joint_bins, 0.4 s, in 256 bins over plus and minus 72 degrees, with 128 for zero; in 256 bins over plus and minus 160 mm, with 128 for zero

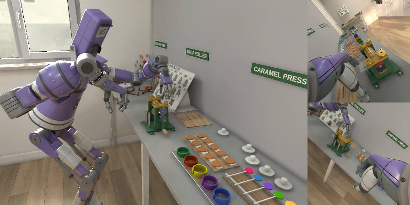R joints 89 92 -27 111 113 -81 -16, 417 -353 254, 0 0 -100, 77 64 0, 28, tips 15 25 124, 24 69 125, 6 68 125, -10 40 66. L joints 96 37 -35 96 80 -92 -14, 557 137 167, -3 -1 -100, -51 86 1, 96, tips 15 9 124, 24 -102 125, 7 -102 125, -10 -40 66. Torso joints 331. Base. Camera 706 -1145 592, -15 92 -35, 99 17 1

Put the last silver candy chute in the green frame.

128 128 128 128 128 128 128 76 128 128 128 128 128 128 128 128 128 128 128 128 103 153 137 154 119 146 117 255 128 128 128 128 128 128 128 128 128 128 128 128 128 128 128 128
